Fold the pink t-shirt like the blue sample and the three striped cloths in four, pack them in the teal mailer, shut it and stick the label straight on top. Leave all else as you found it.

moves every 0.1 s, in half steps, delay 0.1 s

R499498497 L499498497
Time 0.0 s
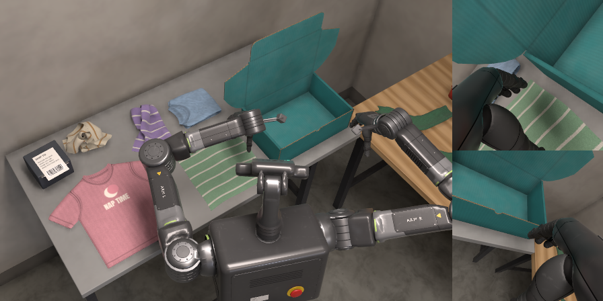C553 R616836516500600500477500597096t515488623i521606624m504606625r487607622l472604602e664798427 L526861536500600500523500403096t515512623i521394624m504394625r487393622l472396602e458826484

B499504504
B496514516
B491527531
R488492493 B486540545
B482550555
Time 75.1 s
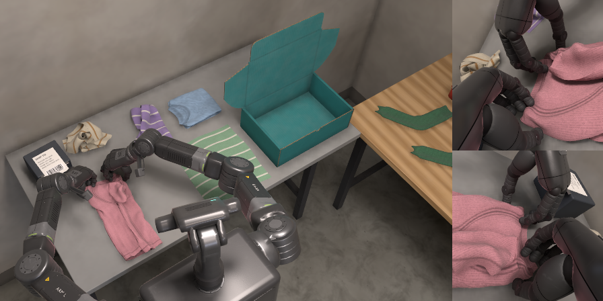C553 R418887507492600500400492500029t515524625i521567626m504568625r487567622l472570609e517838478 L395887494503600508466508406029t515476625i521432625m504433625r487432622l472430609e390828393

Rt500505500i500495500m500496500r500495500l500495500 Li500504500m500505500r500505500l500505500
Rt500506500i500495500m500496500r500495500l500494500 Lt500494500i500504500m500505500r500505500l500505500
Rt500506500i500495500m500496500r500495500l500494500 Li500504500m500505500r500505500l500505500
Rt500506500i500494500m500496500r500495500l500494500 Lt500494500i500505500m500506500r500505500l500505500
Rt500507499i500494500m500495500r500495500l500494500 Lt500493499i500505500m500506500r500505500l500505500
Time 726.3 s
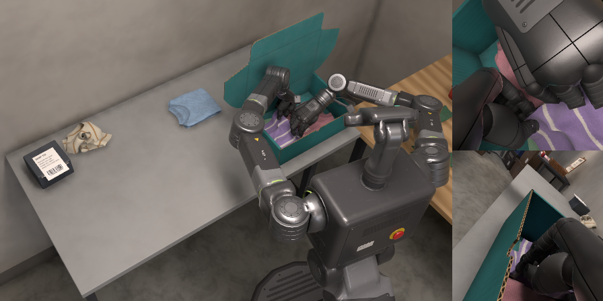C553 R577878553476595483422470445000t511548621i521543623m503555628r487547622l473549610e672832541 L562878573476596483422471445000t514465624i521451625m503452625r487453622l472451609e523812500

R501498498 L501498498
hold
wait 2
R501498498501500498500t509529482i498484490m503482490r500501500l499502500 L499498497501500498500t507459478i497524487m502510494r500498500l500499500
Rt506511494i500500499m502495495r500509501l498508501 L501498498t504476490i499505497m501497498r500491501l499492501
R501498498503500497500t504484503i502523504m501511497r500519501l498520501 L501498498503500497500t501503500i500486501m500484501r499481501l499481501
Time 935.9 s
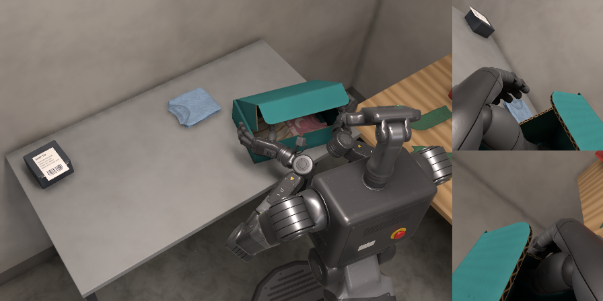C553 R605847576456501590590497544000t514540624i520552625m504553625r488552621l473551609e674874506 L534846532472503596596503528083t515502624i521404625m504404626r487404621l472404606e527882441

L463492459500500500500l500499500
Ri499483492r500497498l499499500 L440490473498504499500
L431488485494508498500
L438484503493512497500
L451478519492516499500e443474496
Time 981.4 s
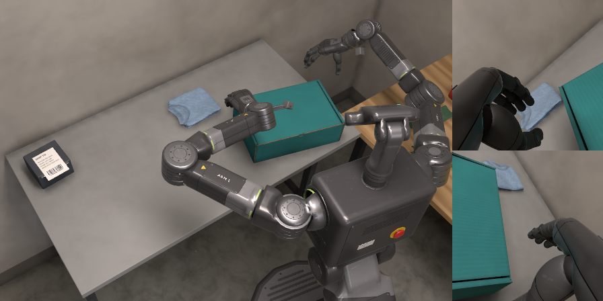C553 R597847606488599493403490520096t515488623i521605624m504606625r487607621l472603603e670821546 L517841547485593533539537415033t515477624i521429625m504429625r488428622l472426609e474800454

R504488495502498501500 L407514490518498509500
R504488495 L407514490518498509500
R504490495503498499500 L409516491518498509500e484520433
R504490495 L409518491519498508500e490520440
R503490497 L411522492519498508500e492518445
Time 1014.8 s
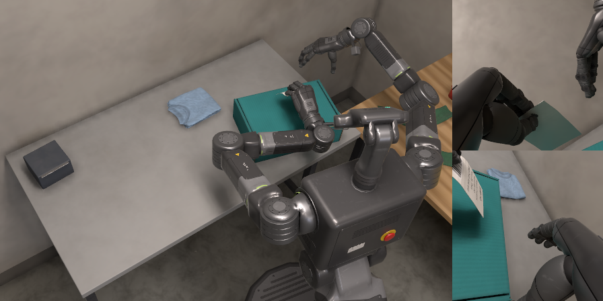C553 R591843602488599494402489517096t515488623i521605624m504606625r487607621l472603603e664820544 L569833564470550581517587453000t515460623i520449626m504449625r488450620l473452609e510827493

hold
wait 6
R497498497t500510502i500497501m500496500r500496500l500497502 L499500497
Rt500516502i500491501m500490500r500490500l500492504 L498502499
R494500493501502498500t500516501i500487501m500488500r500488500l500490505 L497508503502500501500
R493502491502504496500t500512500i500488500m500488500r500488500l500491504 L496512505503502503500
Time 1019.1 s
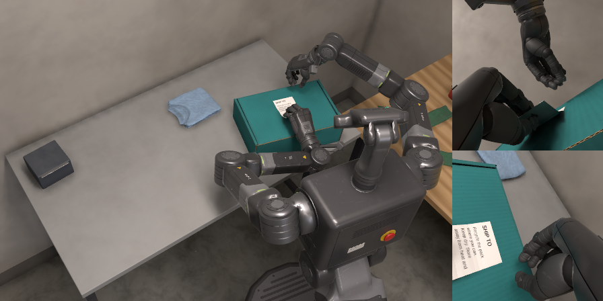C553 R573852589509599495412511547012t515533624i521560625m504561625r487561622l473563609e656820545 L570858560471550581514586452000t515460623i520449626m504449625r488450620l473452609e512843487

R488502487499504497500
R482504480500506496500
R475508472498510495500
R472510469498510495500
R472512467498510495500
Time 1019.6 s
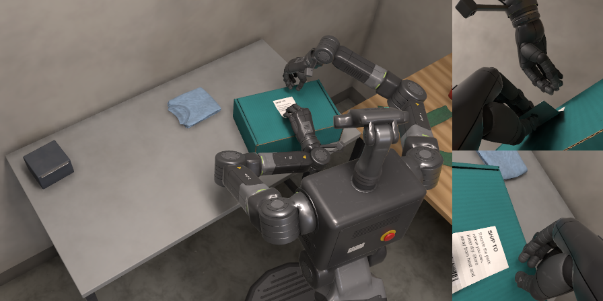C553 R570853585512599493415513551012t515533624i521560625m504561625r487561622l473563609e653821546 L570858560471550581514586452000t515460623i520449626m504449625r488450620l473452609e512843487

R473512470498510495500
R478512474497508497500e485498500
R481512477497506497500
R489510485
R492512488 L499498497
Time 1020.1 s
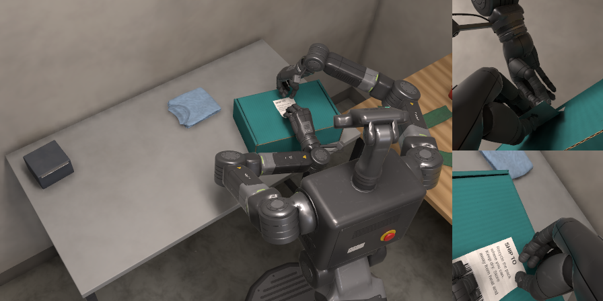C553 R564857579514598490419517556012t515533624i521560625m504561625r487561622l473563609e649821546 L570858560471550581514586452000t515460623i520449626m504449625r488450620l473452609e512843487

R493514491
R495514491
R496512494
R496510494
R497508497
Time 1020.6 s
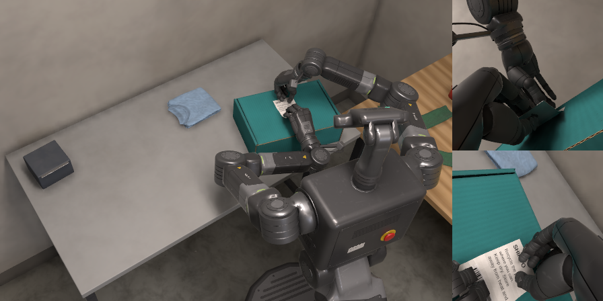C553 R563860578515598490419518556012t515533624i521560625m504561625r487561622l473563609e649823545 L570858560471550581514586452000t515460623i520449626m504449625r488450620l473452609e512843487

R498508495
hold
R500508496
Ri501503500
hold
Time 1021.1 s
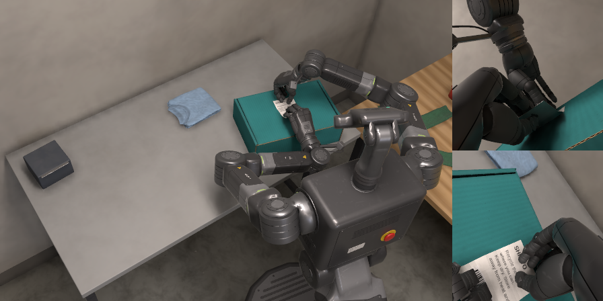C553 R563861578514599490419517557011t515533624i521558625m504560625r487561622l473563609e649824545 L570858560471550581514586452000t515460624i520450626m504449625r488450620l473452609e512843487

R502504496i501504501
hold
Ri500504502m500502501
Lt501493498i500506498m500503498
Rm500502501 Lt501500500i500501500m500501500
Ri500505502 Lt500501500i500499500m500499500r500499500l500499500
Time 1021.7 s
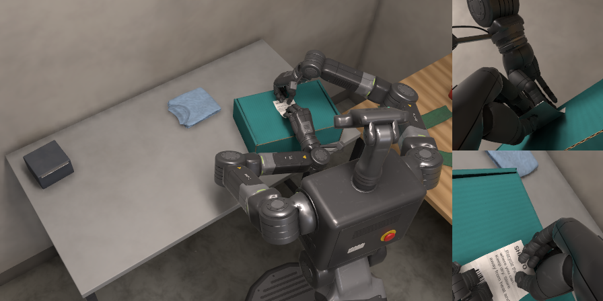C553 R563861578514599490419517557011t515533624i521559625m504560625r487561622l473563609e649824545 L570858560471550581514586452000t515461624i520449626m504449625r488450620l473452609e512843487

Lt500502500i500498500m500498500r500498500l500498500
Lt500502500i500497500m500497500r500497500l500497500
Ri500506501 Lt500502499i500492501m500497500r500496500l500496500
Rm500501501 Lt500508500i500485499m500491500r500491501l499489500
Lt500510500i500486500r499491501l499487500
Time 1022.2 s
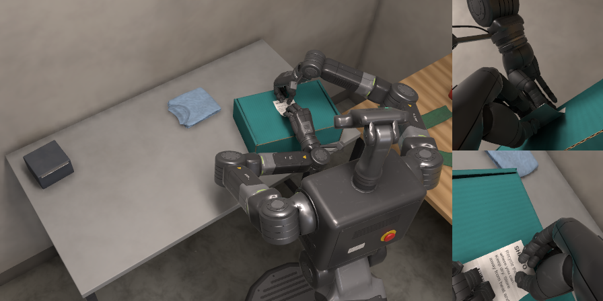C553 R563861578514599490419517556012t515533624i521559625m504560625r487561622l473563609e649824545 L570858560471550581514586452011t515467624i520442626m504442625r488442621l473443609e512843487

Ri500506502 Lt500510501i501489500
Ri501506502 Lt500507500i501498500m500497500r499497501l500494500
Ri501507502 Lt500504500
Lr500499500
Lt500500501
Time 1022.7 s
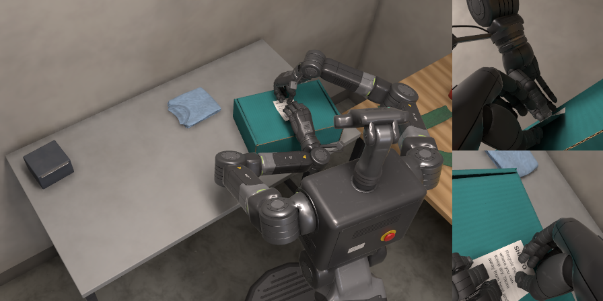C553 R563861578514599490419517557012t515533624i521559625m504560625r487561622l473563609e649824545 L570858561471550581514586452024t515476624i521437626m504437625r487437621l472435609e512843487

Lt500499500
Lt500498500
Ri500508501 Lt500497500
L500498496t500497500
Lt500497500
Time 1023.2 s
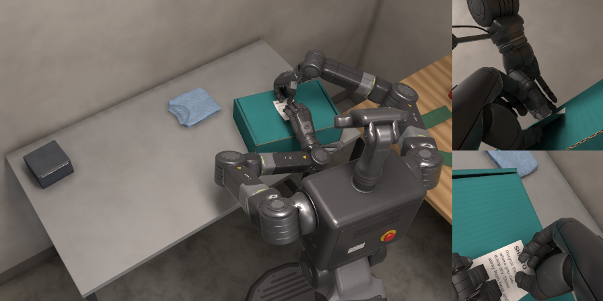C553 R563861578514599490419517557013t515533624i521561625m504560625r487561622l473563609e649824545 L570858560471550581514586452021t515473624i521437626m504437625r487437621l472435609e512843487

L501496492
Ri501506502 L503496486e502516494
Rm499502500 L506494479499498497500e505524489
L509494471497498497500e506528485
L512492466495498496500e507530483
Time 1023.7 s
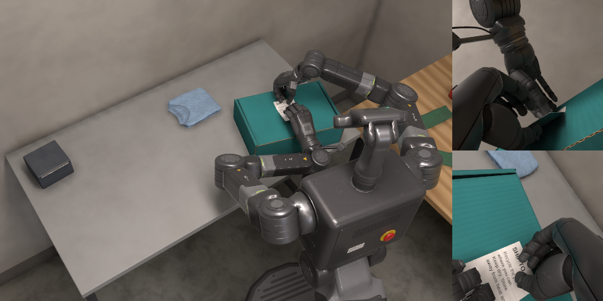C553 R563861577514599490419517556012t515533624i521560625m503561625r487561622l473563609e649824545 L571858558470551581516586451020t515472625i521437626m504437625r487437621l472435609e513846486

L514496460494500498500e507538477
Rm500501501 L516496457493500497500e511544474
Ri500509503m501501501 L514496454493500495500t500499500e512546470
L514500456491500494500t500498500e515546469
Rm501500500 L512500455491500496500e518546466
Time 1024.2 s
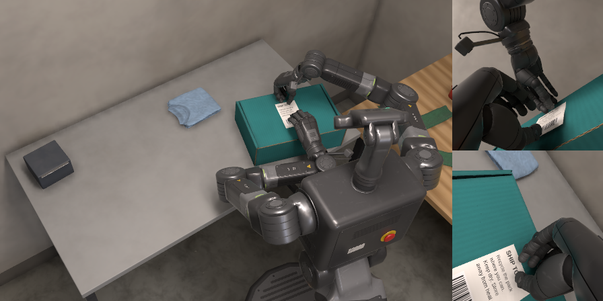C553 R563861577514599490419517556012t515533624i521559626m504562626r487561622l473563609e649824545 L575857546472558577519582445018t515470624i521437626m504437625r487437621l472435609e515856479

Ri500509502 L514502456491500496500e521546465
Rm500499500 L514508456491500494500e524546462
Ri500510502 L512520460490498494500e526548459
L510530465490498494500e523546453
L506536474489500495500e516534461
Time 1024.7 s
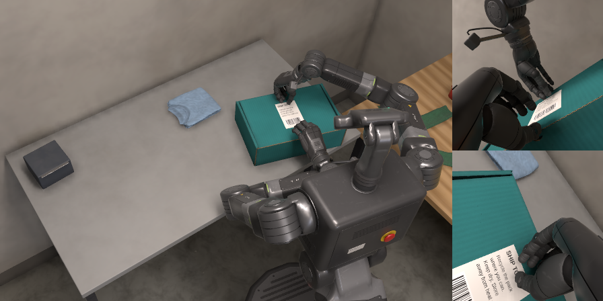C553 R563861577514599490419517556012t515533624i521560626m504561626r487561622l473563609e649824545 L578862536474566571522576438017t515469624i521437626m504437625r487437621l472435609e520868469

L503538486491500496500e506520474
Ri500510501 L497542497493500497500
L496542500493500497500
L494536504
Ri500509502 L493536508493500497500i500502499m500503501
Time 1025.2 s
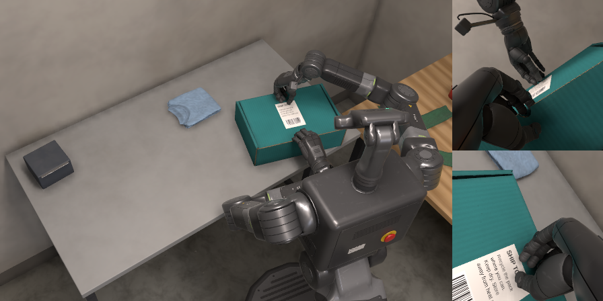C553 R563861577514599491419517557013t515533624i521562625m504561626r487561622l473563609e649824545 L578868535476568569523573436021t515469624i521434626m504432624r487433622l472435609e521871465

L491536511i500504499m500506501r501505499
L490536513i500505499m500507501
Ri501506502 Li500506499m500508502r501506499
Li500507499m501509502r500506499
Ri501505502 Lm501510502r500506499
Li499507498r500506498
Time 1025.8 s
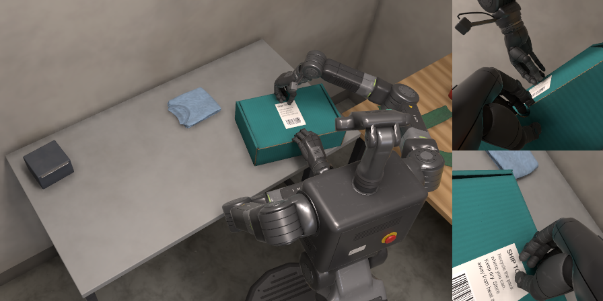C553 R563861577514599491419517557013t515533624i521562626m504561626r487561622l473563609e649824545 L578868535476567570523574437019t515469624i521436626m504434625r487436622l472435609e521871465

Lm500510501
Ri501505501 Li499507498m500510501
L491536511m500510501
L492532510490500498500m501511501
L493526508i500506498
L491520505493500497500m501511501r501504498
Ri500505501 L494512504
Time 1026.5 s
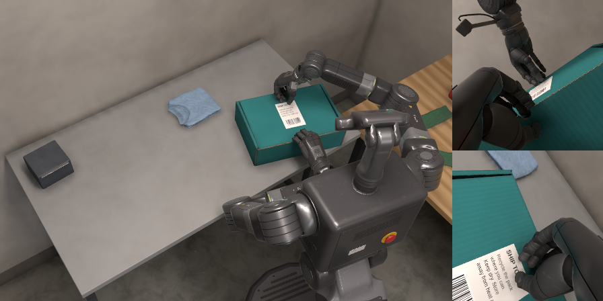C553 R563861577514599491419517557013t515533624i521561626m504561626r487561622l473563609e649824545 L578867535475567570523574437016t515469624i521439625m504436626r487437622l472435609e521871465

L495504502e496496505
L496496498i501501500m500508498
L498492495496500498500i501500500r500502500
L500486494i500499501m499505498
L503486493i500499501m499502498r500499501
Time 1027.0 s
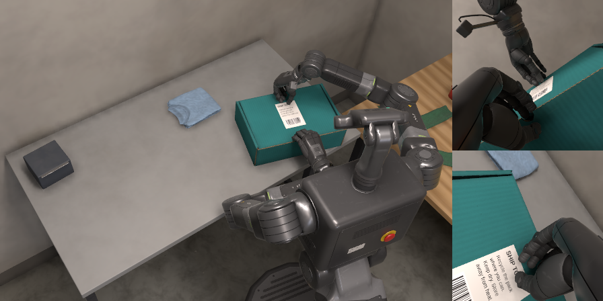C553 R563861577514599490419517556011t515533624i521559625m504560625r487561622l473563609e649824545 L578865535476569568524572435013t515469624i521440625m504443627r488440621l472435609e521870466

Ri500507502 L502488494i500498501m500501498r500497501e509506495
Ri500507502 L500492496i500498500m500499498e508508490
Ri500507502m499501500 L499496497i500498500m500495500
Lm500494500
Ri500507502 Lm500495501r500499500
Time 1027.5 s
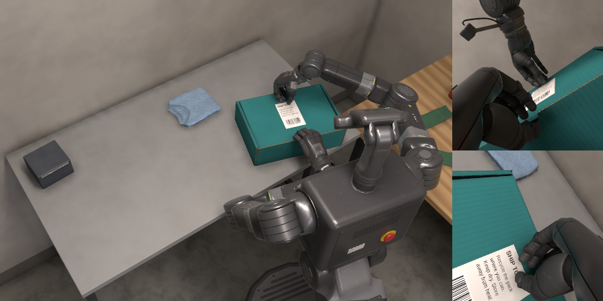C553 R563861577514599490419517556012t515533624i521560625m504561626r487561622l473563609e649824545 L578863534476569568524572435015t515469624i521438625m504441625r488438622l472435609e523871465

Ri500508502
Rm501500500
hold
hold
L499500502
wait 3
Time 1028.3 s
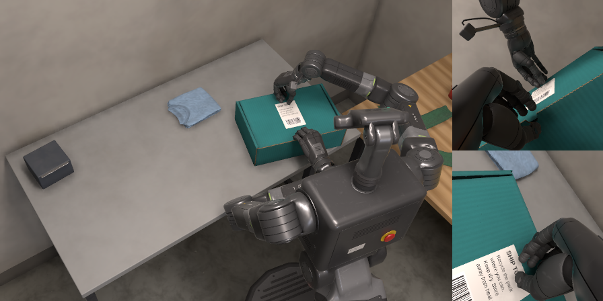C553 R563861577514599490419517556012t515533624i521560625m504561625r487561622l473563609e649824545 L578864534476569568524572435017t515469624i521438625m504437625r488437622l472435609e523871465

R500506500i501509502 L500500496
R501502498501502498500 L503500493
R499498497501504498500 L506502490500502500500
R498494495 L508502486500504500500
R497494492500504500500 L509506484500504500500
R498494488i500503501 L508510486500504500500
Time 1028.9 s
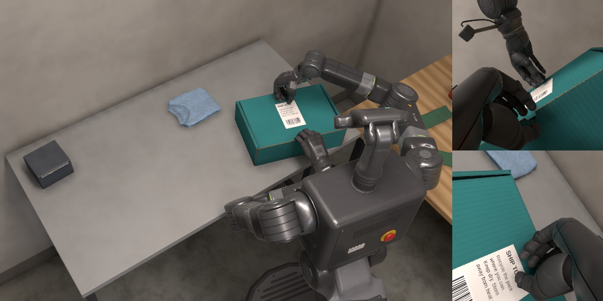C553 R563860577514599490421517559016t515533624i522567627m504561625r487561622l473563609e649823545 L580865532477569568522572434017t515469624i521438625m504437625r488437622l472435609e523872464

R503496488i499500500 L509518493498506499500
R505496489i499497499 L510524497498506499500
R506498490i500494499 L510528502498506499500
R505500489i500494499 L509528504498506499500
R504502491i500496499 L509528506498506499500e494498500
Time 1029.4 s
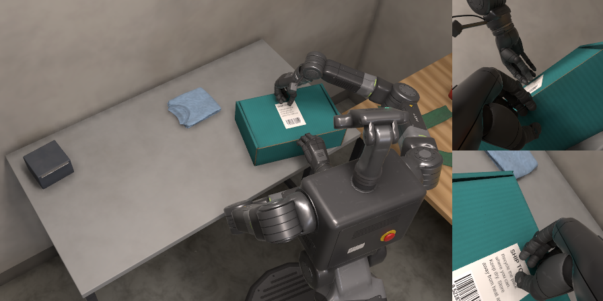C553 R564860574514599490421517559013t515533624i521562626m504561625r487561622l473563609e651824545 L583871532481571568519571432017t515469624i521438625m504437625r488437622l472435609e523873462

R504504491 L508524507
R503506493 L505518509500504500500
R502508494 L503514510
L500510506
R500506496 L498506506
